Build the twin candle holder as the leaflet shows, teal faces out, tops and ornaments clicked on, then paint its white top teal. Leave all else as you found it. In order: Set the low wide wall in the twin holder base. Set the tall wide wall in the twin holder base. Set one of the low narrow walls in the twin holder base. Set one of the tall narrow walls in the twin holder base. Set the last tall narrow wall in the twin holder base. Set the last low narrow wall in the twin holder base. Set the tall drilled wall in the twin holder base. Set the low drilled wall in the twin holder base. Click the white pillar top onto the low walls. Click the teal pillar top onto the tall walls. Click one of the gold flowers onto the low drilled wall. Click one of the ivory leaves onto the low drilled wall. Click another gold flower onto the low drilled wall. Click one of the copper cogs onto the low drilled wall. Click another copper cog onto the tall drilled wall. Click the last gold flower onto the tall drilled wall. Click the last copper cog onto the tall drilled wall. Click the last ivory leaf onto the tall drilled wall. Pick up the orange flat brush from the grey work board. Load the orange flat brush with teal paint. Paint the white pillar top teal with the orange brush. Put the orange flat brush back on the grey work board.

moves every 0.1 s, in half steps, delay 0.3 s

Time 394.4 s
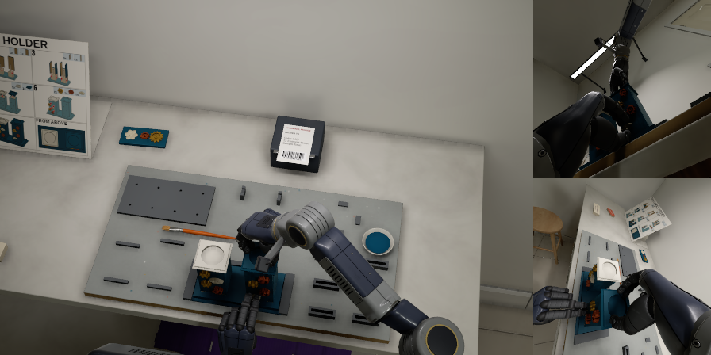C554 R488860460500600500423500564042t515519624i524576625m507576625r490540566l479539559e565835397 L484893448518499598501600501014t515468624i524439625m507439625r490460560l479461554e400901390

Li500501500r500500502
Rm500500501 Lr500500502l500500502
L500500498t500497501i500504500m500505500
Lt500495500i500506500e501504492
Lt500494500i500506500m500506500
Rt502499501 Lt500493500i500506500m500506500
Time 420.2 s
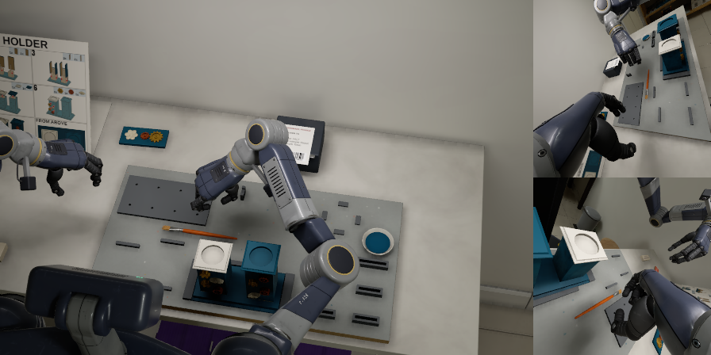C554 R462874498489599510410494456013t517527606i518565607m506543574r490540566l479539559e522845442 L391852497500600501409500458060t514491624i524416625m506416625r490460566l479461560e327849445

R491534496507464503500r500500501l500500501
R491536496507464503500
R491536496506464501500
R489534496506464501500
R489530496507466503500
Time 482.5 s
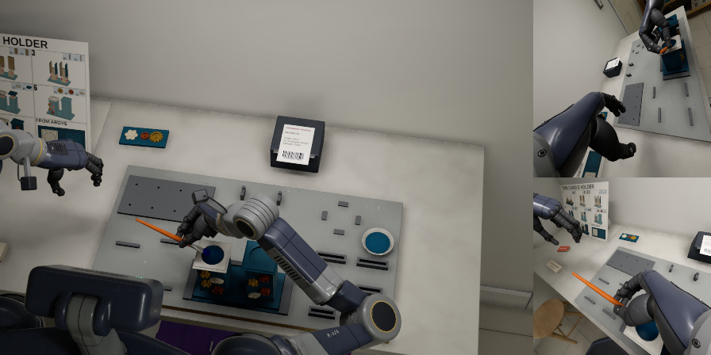C554 R449861469436572473489526596003t516537624i524556627m506554624r490542557l480538553e542857419 L391852497500600501409500458060t514491624i524416625m506416625r490460566l479461560e327849445

R499472494
R500482498
hold
hold
R502498498
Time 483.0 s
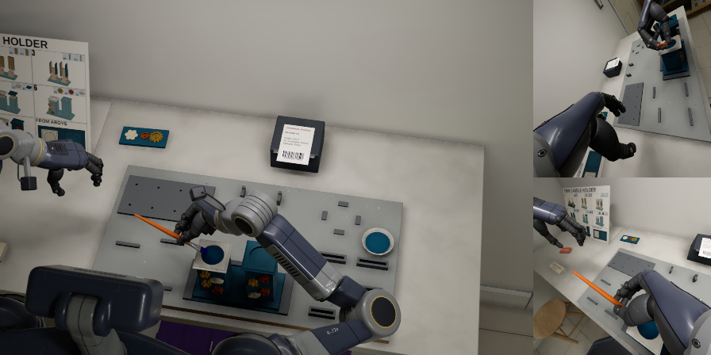C554 R448856468436572473489526596003t516537624i524555626m506554624r490542557l480538553e541854421 L391851497500600501409500458060t514491624i524416625m506416625r490460566l479461560e327849445

hold
hold
R525502491e516506477
R546506485500498502500e522516457
R550508482
R540508486500498502500
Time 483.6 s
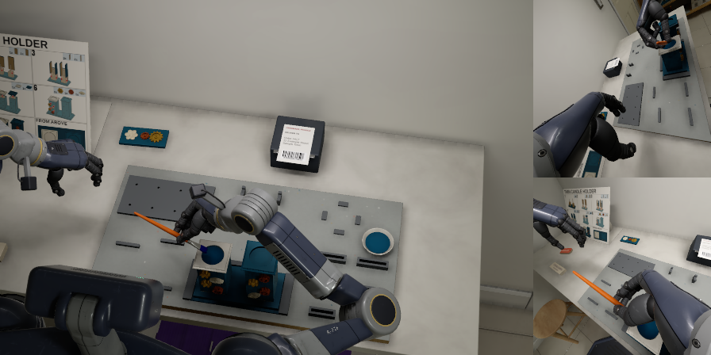C554 R449856468436572473489526596003t516537624i524555626m506554624r490542557l480538553e541854421 L391852497500600501409500458060t514491624i524416625m506416625r490460566l479461560e327849445

R521512492
R504514499
R500508512
R503502526
R502500532
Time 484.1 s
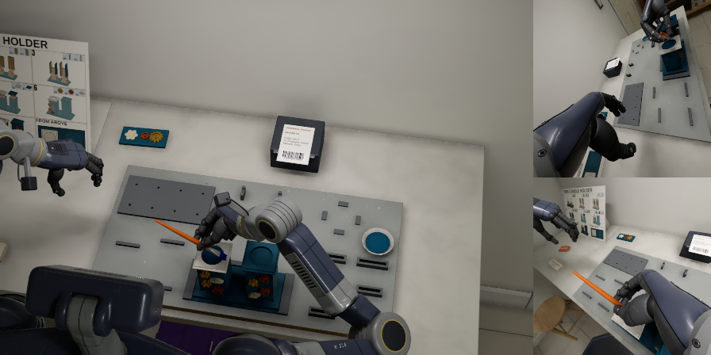C554 R459859465435571473488526596003t516537624i524555627m506554624r490542557l480538553e545859411 L391851497500600501409500458060t514491624i524416625m506416625r490460566l479461560e327849445

R498500531502500500500
R484500523
R472498513
R467498506e490488524
R464500505
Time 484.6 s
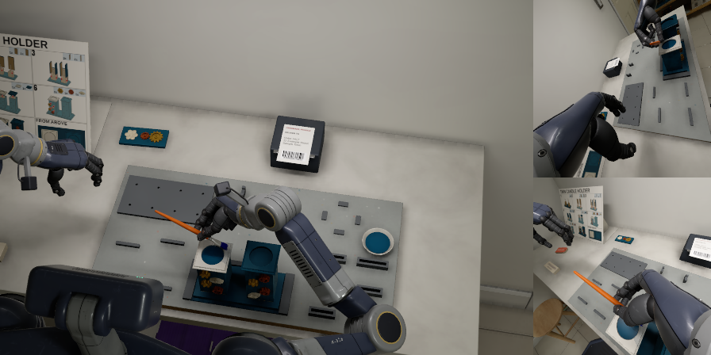C554 R458859473436572473488526596003t516537624i524556627m506554624r490542557l480538553e544858415 L391852497500600501409500458060t514491624i524416625m506416625r490460566l479461560e327849445

R464500503
R465498500
R472500491
R477500478
R484500468
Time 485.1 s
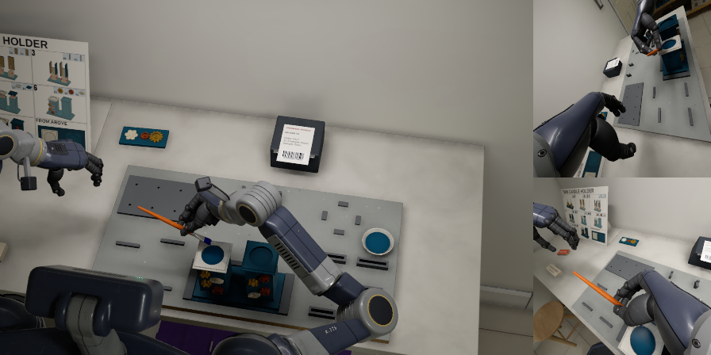C554 R449859475436572473488526596003t516537624i524556627m506554624r490542557l480538553e540856422 L391851497500600501409500458060t514491624i524416625m506416625r490460566l479461560e327849445

R492498467
R503490475
R518484486
R545488489e523498469
R567494487e530506452
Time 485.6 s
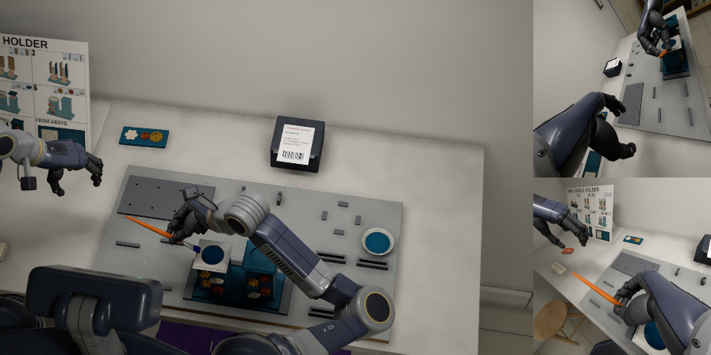C554 R444859469436572473488525596003t516537624i524556627m506554624r490542557l480538553e539856423 L391851497500600501409500458060t514491624i524416625m506416625r490460566l479461560e327849445

R563500488e524512455
R545504491
R522508496
R504512497
R495508485
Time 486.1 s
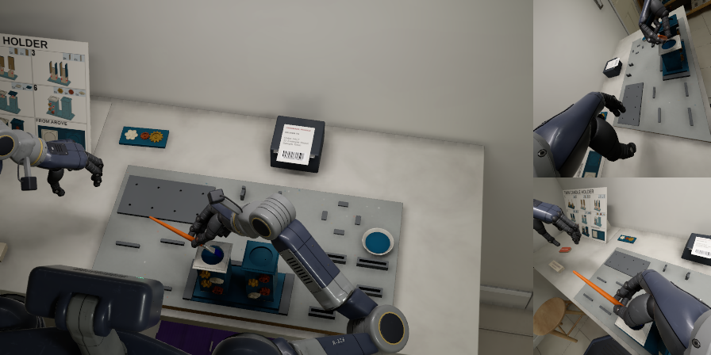C554 R457857467436572473488525596003t516537624i524556627m506554624r490542557l480538553e545857414 L392852497500600501409500458060t514491624i524416625m506416625r490460566l479461560e327849445

R492502471
R490500467
R482500471
R472500483
R467500496
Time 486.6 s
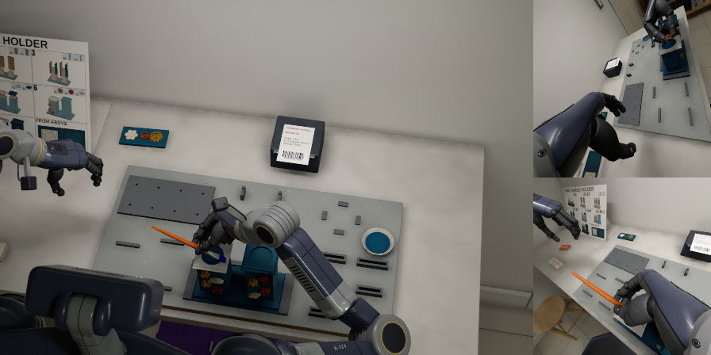C554 R457859463436572473488525596003t516537624i524556627m506554624r490542557l480538553e546860411 L391852497500600501409500458060t514491624i524416625m506416625r490460566l479461560e327849445

R464500503
R464498505
R465498507e486486531
R467500510e487486529
R479500516
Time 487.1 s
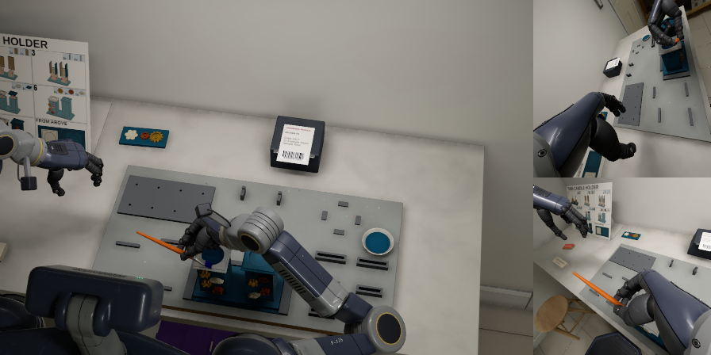C554 R449859461436572473488526596003t516537624i524556627m506554624r490542557l480538553e544859414 L391852497500600501409500458060t514491624i524416625m506416625r490460566l479461560e327849445

R491498526
R500498533
R504498530
R503486518
R503474506
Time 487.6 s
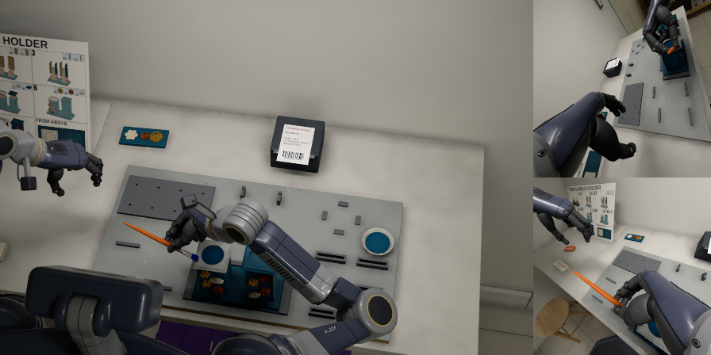C554 R443859466436572473488526596003t516537624i524556627m506554624r490542557l480538553e540856422 L391851497500600501409500458060t514491624i524416625m506416625r490460566l479461560e327849445

R502480500
hold
hold
hold
hold
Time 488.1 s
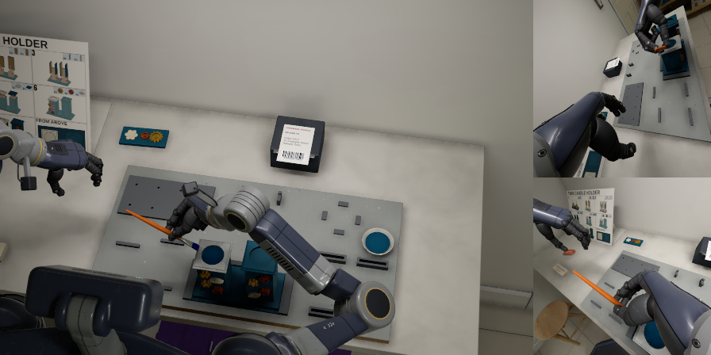C554 R444856470436572473488525596003t516537624i524556627m506554624r490542557l480538553e539854424 L391852497500600501409500458060t514491624i524416625m506416625r490460566l479461560e327849445

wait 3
R524502489
R550504482e525512459
R563504478e531516447
R563504476e526520446
R542508484
R519510494
R505512503500498500500
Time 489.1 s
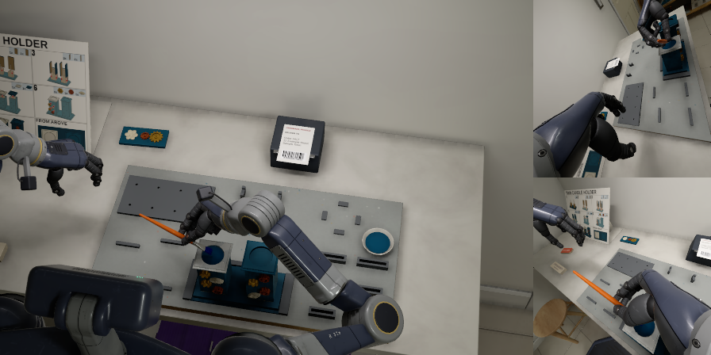C554 R453857467436572473488525596003t516537624i524556627m506554624r490542557l480538553e543856417 L391852497500600501409500458060t514491624i524416625m506416625r490460566l479461560e327849445

R500508510
R502504520
R503502528
R497500529
R486498525
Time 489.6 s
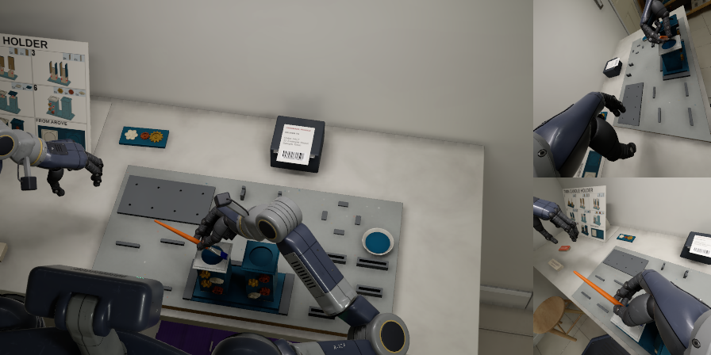C554 R458859467436571473487525596003t516537624i524556627m506554624r490542557l480538553e545860412 L391852497500600501409500458060t514491624i524416625m506416625r490460566l479461560e327849445

R475498517
R469500510
R466500504e490490522
R466500502
R465498500
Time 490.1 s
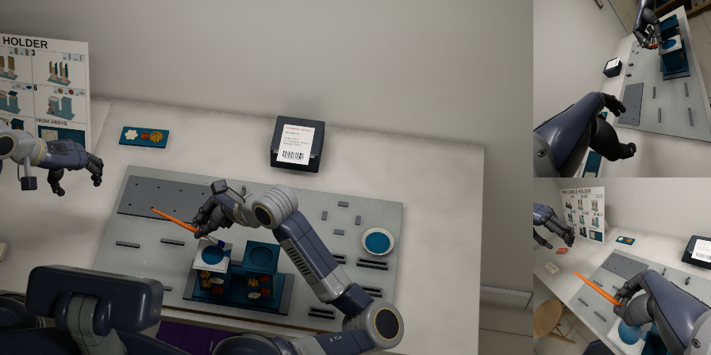C554 R456859474436572472487525596003t517537624i524556627m506554624r490542557l480538553e542858417 L391852497500600501409500458060t514491624i524416625m506416625r490460566l479461560e327849445

R467498496
R475500484
R483500473
R490496467
R498494470
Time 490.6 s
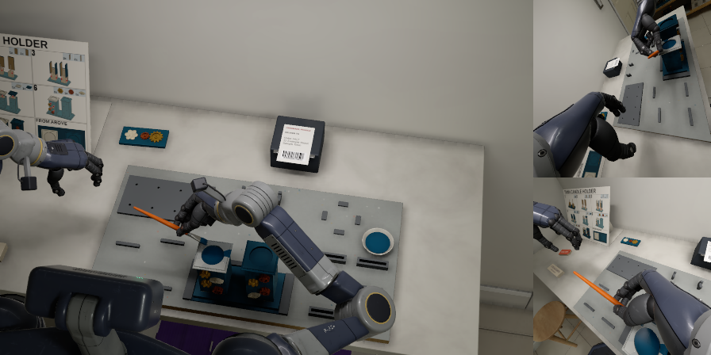C554 R447859475436572473487525596003t517537624i524556627m506554624r490542557l480538553e539856423 L391851497500600501409500458060t514491624i524416625m506416625r490460566l479461560e327849445

R513490481
R531488490
R555490490e525502463
R569496487e529508450
R555500490
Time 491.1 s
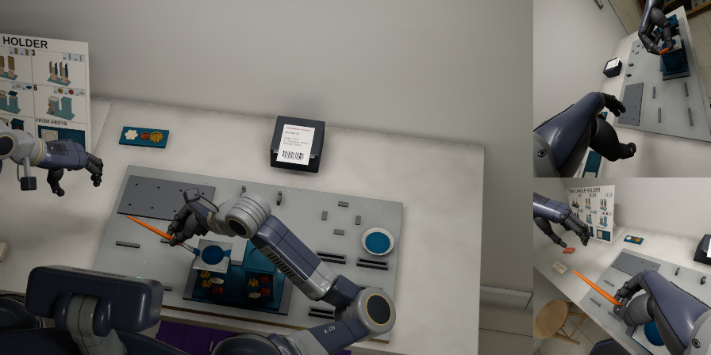C554 R445858468436572473487525596003t516537624i524556627m506554624r490542557l480538553e540856422 L391851497500600501409500458060t514491624i524416625m506416625r490460566l479461560e327849445

R531504492
R511510494
R500512492
R495506483
R492502471
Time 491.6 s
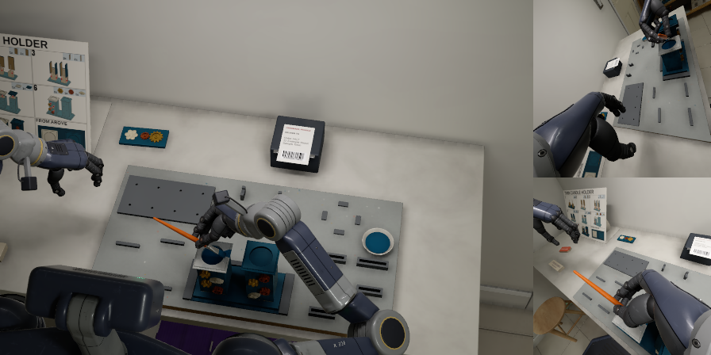C554 R458858466435571473487525596003t516537624i524556627m506554624r490542557l480538553e545859412 L392851497500600501409500458060t514491624i524416625m506416625r490460566l479461560e327849445

R486500468
R479500475
R471500487
R467500498
R466498502e491486528
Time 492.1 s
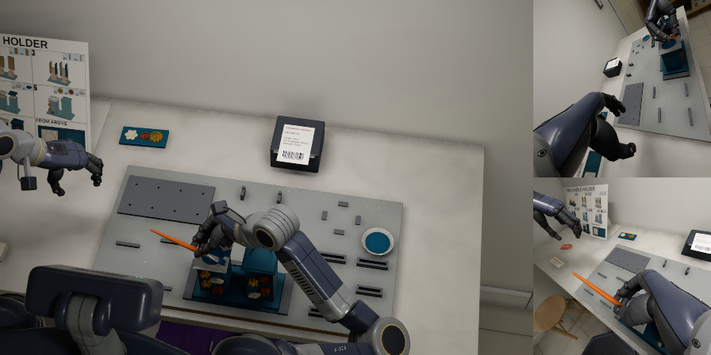C554 R457859461436572473487525596003t516537624i524556627m506554624r490542557l480538553e545861410 L391851497500600501409500458060t514491624i524416625m506416625r490460566l479461560e327849445

R466498504
R467498506
R469500510
R479500518
R491500526
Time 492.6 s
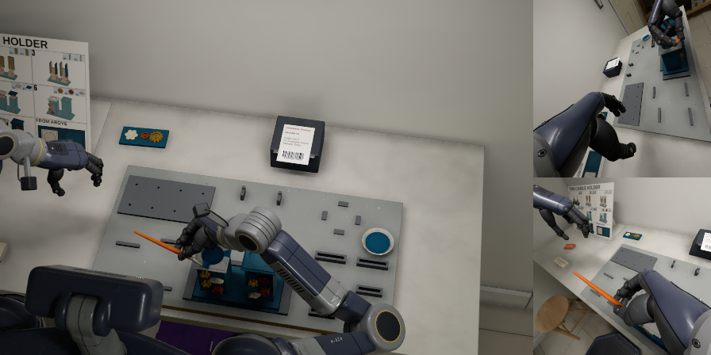C554 R448859461436572473487525596003t516537624i524556627m506554624r490542557l480538553e543858416 L391852497500600501409500458060t514491624i524416625m506416625r490460566l479461560e327849445

R500500531
R506496529
R506484519
R501476506
R500480498
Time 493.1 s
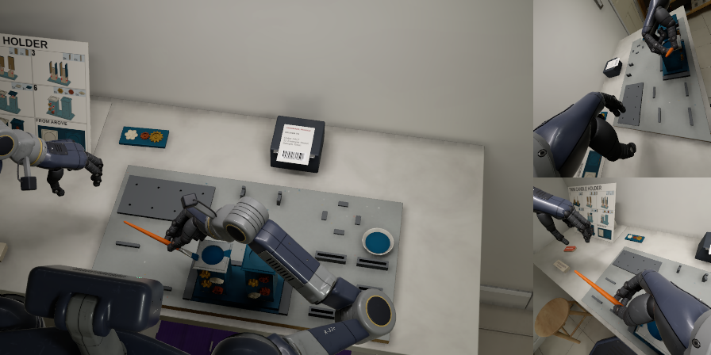C554 R443860467436572472487525596003t517537624i524556627m506554624r490542557l480538553e539857422 L391852497500600501409500458060t514491624i524416625m506416625r490460566l479461560e327849445

hold
hold
hold
R522496508e510496490
R546492520e517496481
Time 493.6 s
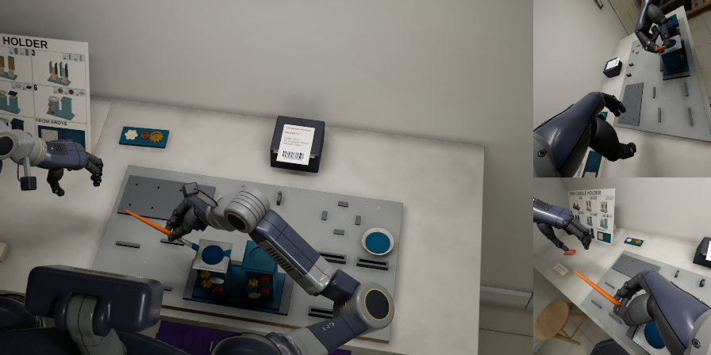C554 R444856470436572473487525596003t517537624i524556627m506554624r490542557l480538553e539854424 L391851497500600501409500458060t514491624i524416625m506416625r490460566l479461560e327849445

R570492527500500502500e519504472
R587498528e522512463
R597504527
R598508524
R598512524
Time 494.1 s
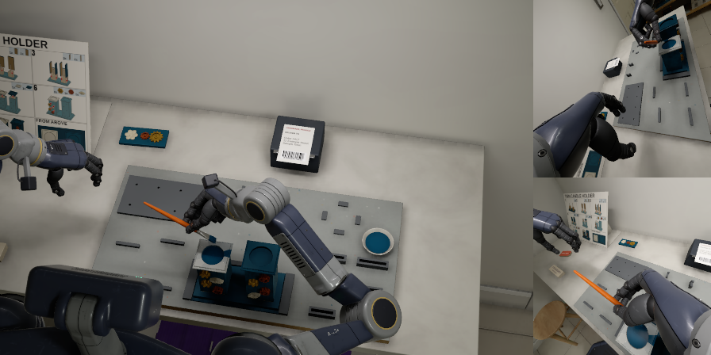C554 R455855475435571473487525596003t517537624i524556627m506554624r490542557l480538553e542854420 L391852497500600501409500458060t514491624i524416625m506416625r490460566l479461560e327849445

R600516522e514508469
R599518520500500502500e513504473
R597518520e508502480
R597520520e506500487
R597522518e506496491
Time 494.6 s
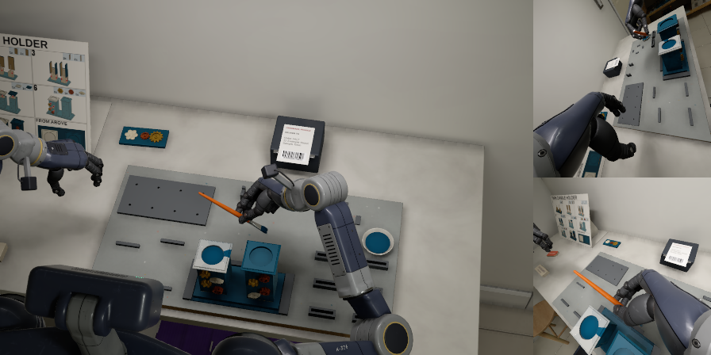C554 R483858482435571473487525596003t517537624i524556627m506554624r490542557l480538553e546858411 L391852497500600501409500458060t514491624i524416625m506416625r490460566l479461560e327849445

R597526516e505494495
R597528516500502500500e504492499
R594530515e503488504
R594532513502500500500e500488510
R592538511e499486514
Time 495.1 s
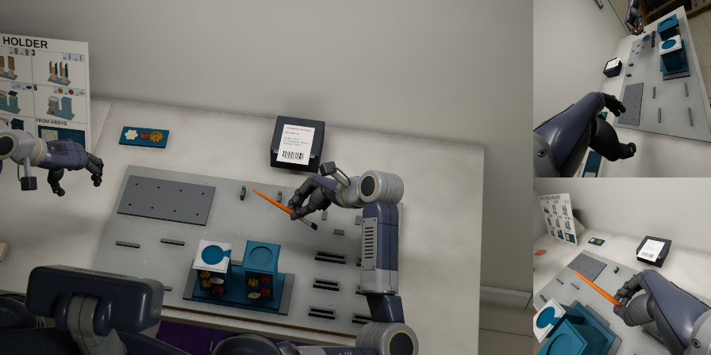C554 R510865488434570473487525596003t517537624i524556627m506554624r490542557l480538553e548858407 L391851497500600501409500458060t514491624i524416625m506416625r490460566l479461560e327849445

R589542508500500500500e497482519
R582544503e496480521
R569546501500500500500e492482524
R551538499e492486522
R532526496e493492516
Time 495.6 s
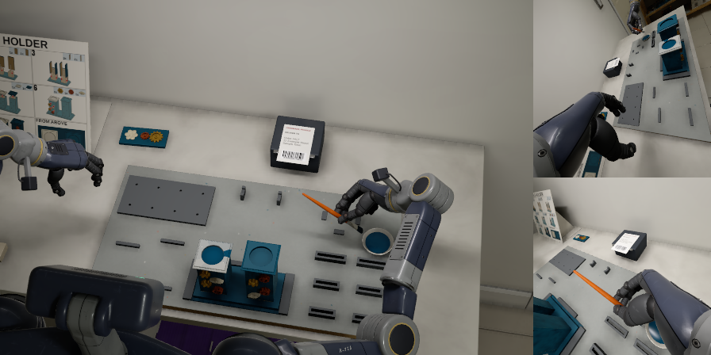C554 R535875492433569473487524596003t517537624i524556627m506554624r490542557l480538553e549854409 L392851497500600501409500458060t514491624i524416625m506416625r490460566l479461560e327849445

R514514497e495496507
R502504498
hold
hold
R500498498
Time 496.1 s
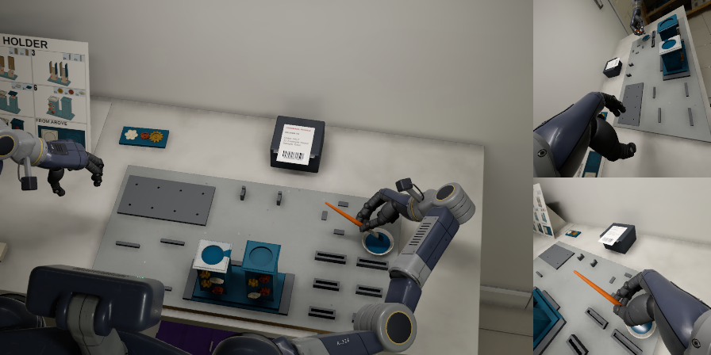C554 R545883492433569473487524596003t517537624i524556627m506554624r490542557l480538553e547851414 L392852497500600501409500458060t514491624i524416625m506416625r490460566l479461560e327849445

hold
R500500498
R500514500
R502526500
R500526498
R496518499
R494510499
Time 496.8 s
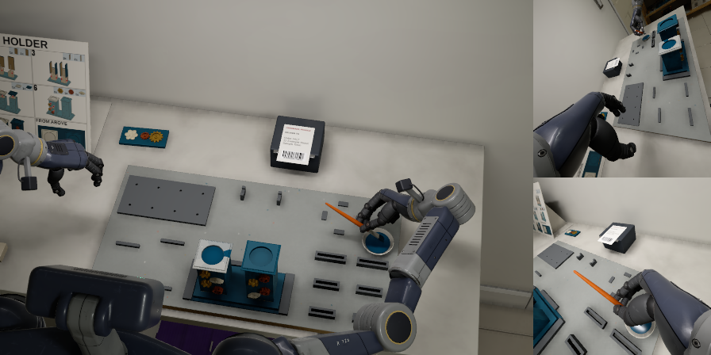C554 R546884492433569473487524596003t517537624i524556627m506554624r490542557l480538553e547851414 L392851497500600501409500458060t514491624i524416625m506416625r490460566l479461560e327849445

R490504500
R487502498
R487502498
R486500501
R486498501
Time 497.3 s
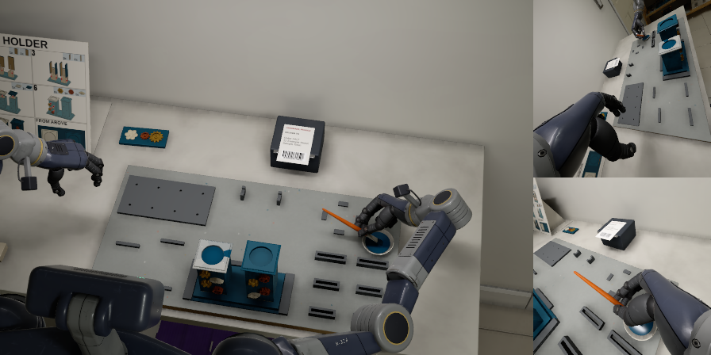C554 R545889492433569473487524596003t517537624i524556627m506554624r490542557l480538553e546853414 L392851497500600501409500458060t514491624i524416625m506416625r490460566l479461560e327849445

hold
hold
R498500498
hold
hold
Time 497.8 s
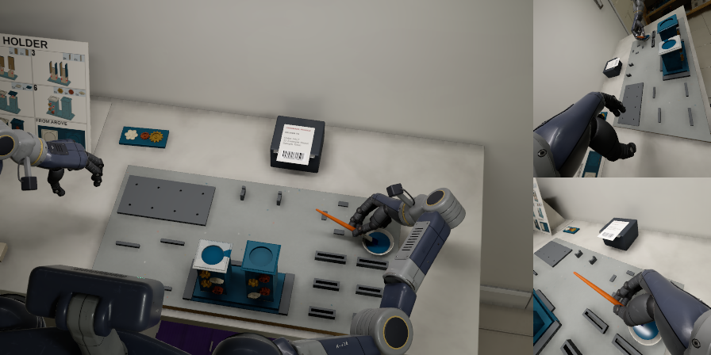C554 R542889493433569473487524596003t517537624i524556627m506554624r490542557l480538553e546855413 L392851497500600501409500458060t514491624i524416625m506416625r490460566l479461560e327849445

hold
hold
hold
R498498498
R496498499
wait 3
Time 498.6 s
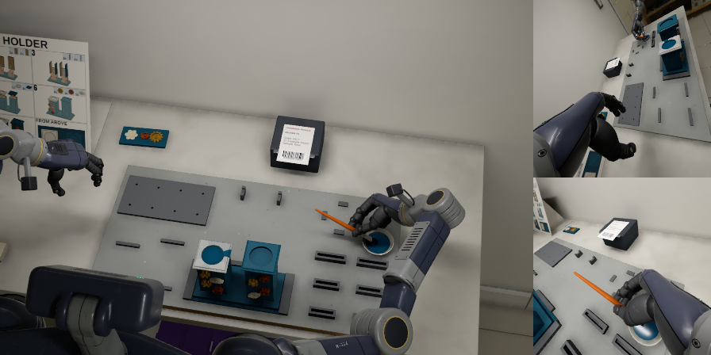C554 R542889493433569473487524596003t517537624i524556627m506554624r490542557l480538553e546855413 L392851497500600501409500458060t514491624i524416625m506416625r490460566l479461560e327849445

R499480496
R497462496
R487452498
R471450499e507490493
R445446498e508498486
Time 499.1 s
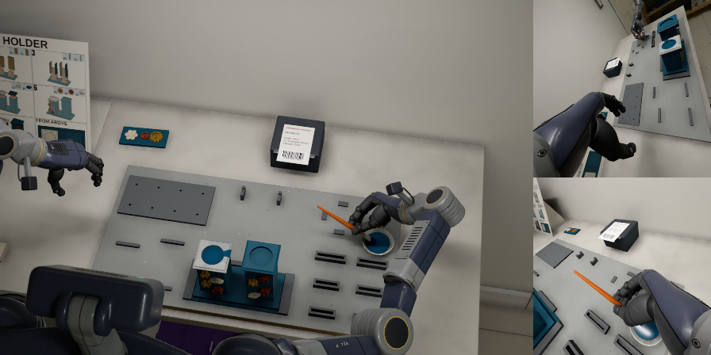C554 R541887493433569473487524596003t517537624i524556627m506554624r490542557l480538553e546855413 L392851497500600501409500458060t514491624i524416625m506416625r490460566l479461560e327849445

R424444494e505508483
R411444490e502512487
R408448485500500500500e502510489
R407450483
R407454481500500500500
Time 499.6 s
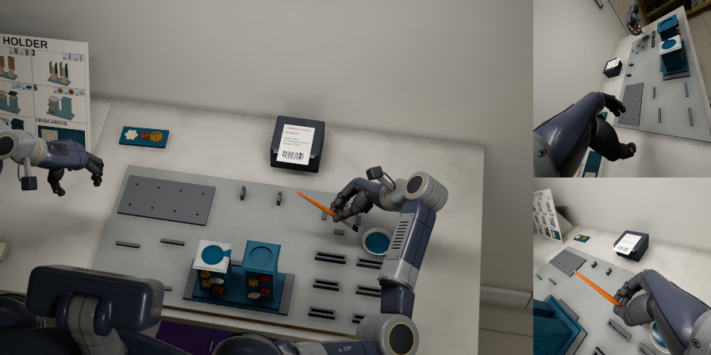C554 R528873492433570473487524596003t517537624i524556627m506554624r490542557l480538553e548854409 L392851497500600501409500458060t514491624i524416625m506416625r490460566l479461560e327849445

R406456477
R406458475500500500500e497496507
R406460475e500490508
R405464471
R402468468500500500500
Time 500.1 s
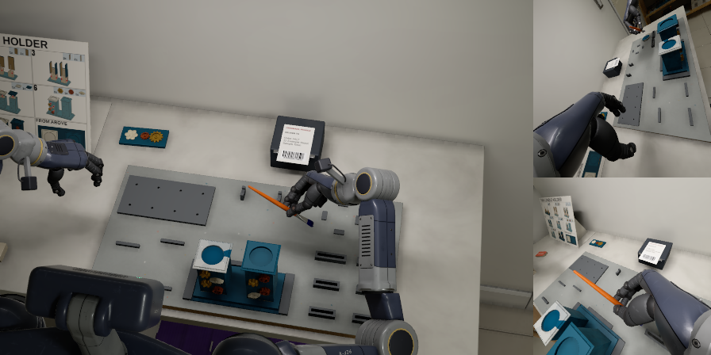C554 R502860487434570473487524596003t517537624i524556627m506554624r490542557l480538553e548857408 L392851497500600501409500458060t514491624i524416625m506416625r490460566l479461560e327849445

R404472465
R405480461
R408488454e492492520
R421506450500500500500e496498509
R437520449
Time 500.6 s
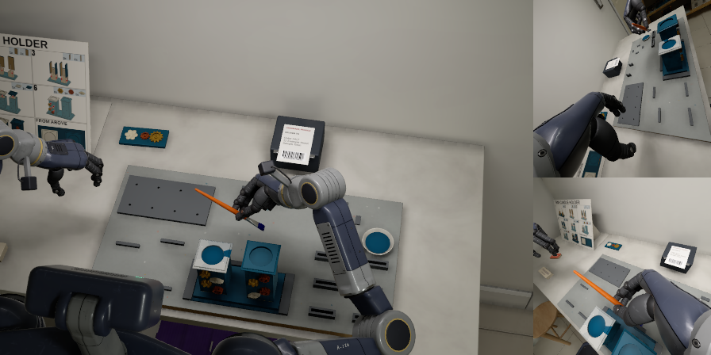C554 R476851479434571474488524596003t517537624i524556627m506554624r490542557l480538553e547855411 L391852497500600501409500458060t514491624i524416625m506416625r490460566l479461560e327849445

R459526457500500500500
R478522470
R493514483
hold
hold
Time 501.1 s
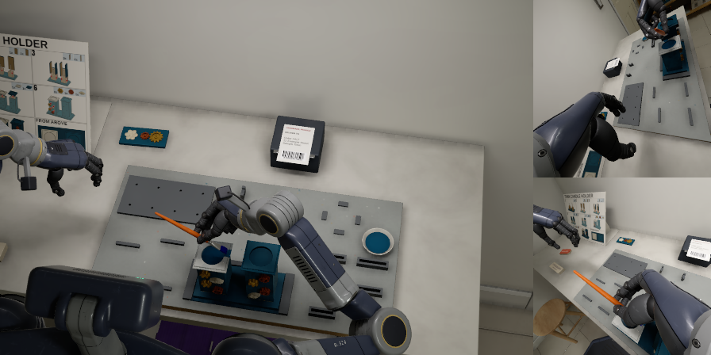C554 R459855467435571474488525596003t517537624i524556627m506554624r490542557l480538553e546856413 L391851497500600501409500458060t514491624i524416625m506416625r490460566l479461560e327849445

R500498498
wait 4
R502500498
hold
R502500498
hold
hold
R502506500500498500500
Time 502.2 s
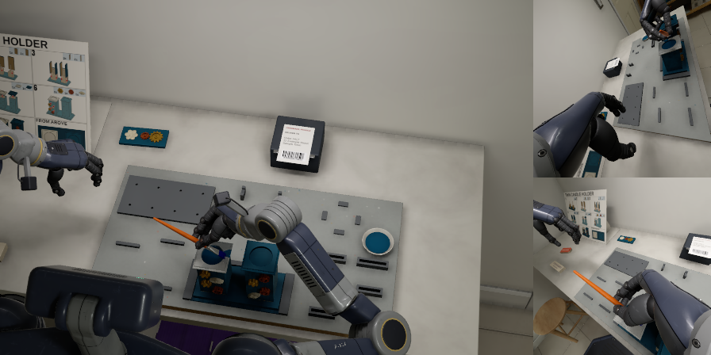C554 R458856465435571474488525596003t517537624i524556627m506554624r490542557l480538553e546858412 L391852497500600501409500458060t514491624i524416625m506416625r490460566l479461560e327849445

R502514500502496500500
R503514504
R502510510
R502504520
R503500528
R497500529
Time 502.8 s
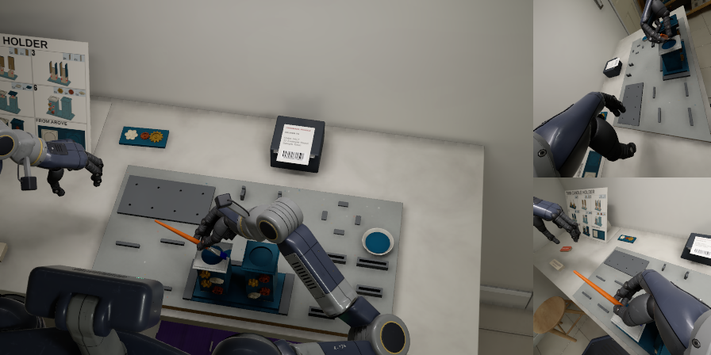C554 R459859466435571473486524596003t517537624i524556627m506554624r490542557l480538553e545860411 L391851497500600501409500458060t514491624i524416625m506416625r490460566l479461560e327849445

R487500527
R477500517
R469498508e492492520
R466498504e490490522
R464500505e488492523
